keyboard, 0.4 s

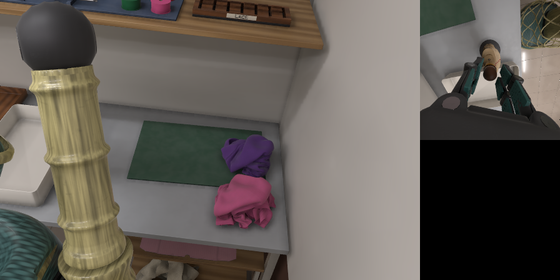R -408 737 890, 0 100 0, -55 0 -84, 37. Base. Camera 1058, 5 67 74, 100 -8 0

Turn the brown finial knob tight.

> a1 w1 q39
